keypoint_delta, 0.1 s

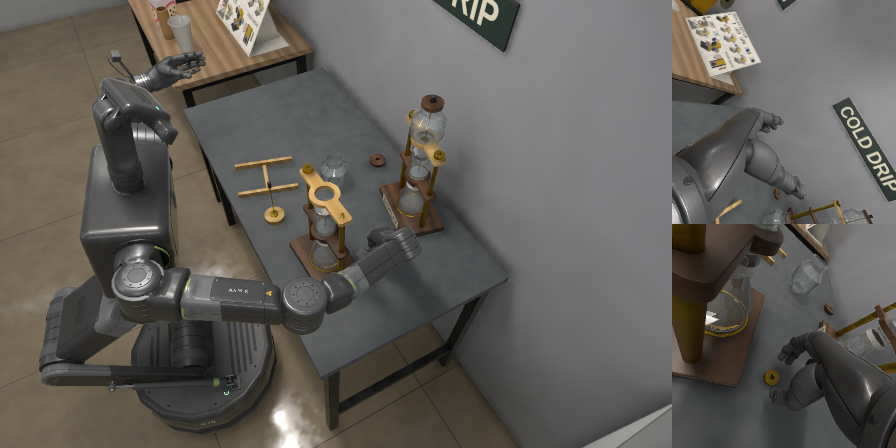R 124 1091 719, 0 100 0, -27 0 96, 45, tips 15 17 124, 24 77 125, 7 77 125, -10 40 66, -22 39 60. L -418 770 1177, 99 -12 -8, -8 -7 -99, 96, tips 15 12 123, 21 -106 124, 4 -106 125, -13 -107 122, -28 -104 102. Base. Camera 1138, 0 79 61, 100 0 0

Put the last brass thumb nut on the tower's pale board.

R499520500501500504504500496t500501500i500500500m500499500r500500500l500500500 L500500500500500500500500500 B500500500
